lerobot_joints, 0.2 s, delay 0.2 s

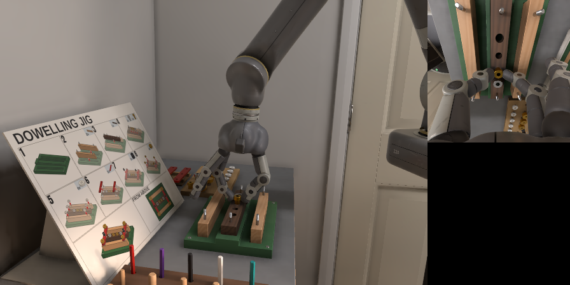R joints -10 28 -25 120 10 37 -14, 524 -97 936, 6 -3 -100, 91 -40 6, 13, tips 0 -20 176, 30 96 176, 0 17 178, -30 95 176. Torso joints 798. Base. Camera 743 673 1243, -20 -95 -23, -98 20 2
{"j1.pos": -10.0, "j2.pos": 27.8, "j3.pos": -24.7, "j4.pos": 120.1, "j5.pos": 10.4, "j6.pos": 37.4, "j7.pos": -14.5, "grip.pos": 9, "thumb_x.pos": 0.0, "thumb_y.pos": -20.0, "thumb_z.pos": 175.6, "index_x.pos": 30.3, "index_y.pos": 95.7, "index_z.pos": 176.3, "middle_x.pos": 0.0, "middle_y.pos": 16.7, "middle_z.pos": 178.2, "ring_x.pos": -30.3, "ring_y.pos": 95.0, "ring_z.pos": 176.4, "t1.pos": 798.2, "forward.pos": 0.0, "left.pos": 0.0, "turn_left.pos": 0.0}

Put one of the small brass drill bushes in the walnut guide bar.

{"j1.pos": -9.5, "j2.pos": 28.7, "j3.pos": -24.1, "j4.pos": 120.2, "j5.pos": 11.3, "j6.pos": 36.4, "j7.pos": -14.7, "grip.pos": 0, "thumb_x.pos": 0.0, "thumb_y.pos": -10.9, "thumb_z.pos": 172.6, "index_x.pos": 30.3, "index_y.pos": 95.6, "index_z.pos": 176.4, "middle_x.pos": 0.0, "middle_y.pos": 1.9, "middle_z.pos": 172.5, "ring_x.pos": -30.3, "ring_y.pos": 95.8, "ring_z.pos": 175.9, "t1.pos": 798.2, "forward.pos": 0.2, "left.pos": 0.0, "turn_left.pos": 0.0}
